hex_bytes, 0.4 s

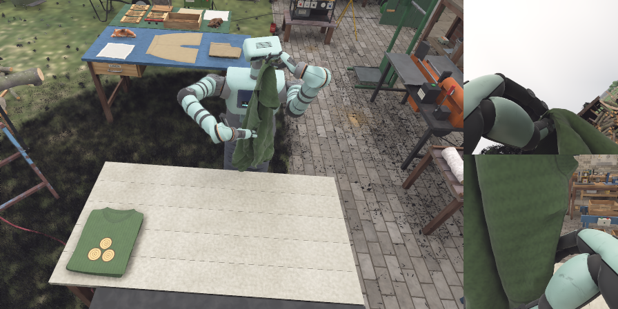R 111 922 1008, 20 67 71, 98 -8 -19, 62, tips 13 2 105, 18 76 105, 3 77 105. L 172 581 1048, -78 50 37, 45 87 -21, 0, tips 16 -38 102, 19 -50 106, 5 -48 104. Base. Camera 1372, 3 73 68, 100 -4 0

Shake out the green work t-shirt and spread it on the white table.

8068018198008008003B0800800800800800800800800800800800800800800800FFF800800800800800800800800800800800800
